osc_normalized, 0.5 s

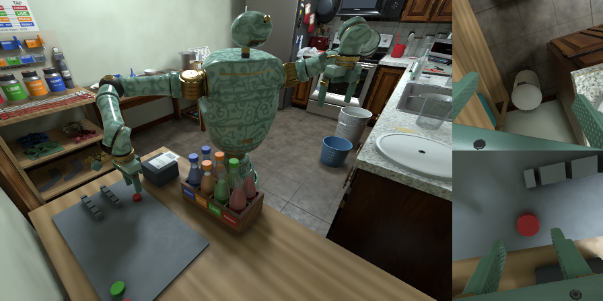R 321 -535 80, 0 0 -100, -85 -53 0, 54. L 426 199 349, 0 0 -100, 0 100 0, 110. Base. Camera 979 -406 615, -79 28 -55, 33 94 0

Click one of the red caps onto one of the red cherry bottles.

[-0.006, -0.009, -0.075, 0.006, 0.003, -0.004, 0.03, 0.000, 0.000, 0.000, 0.000, 0.000, 0.000, -1.00, 0.000, 0.000, 0.000]
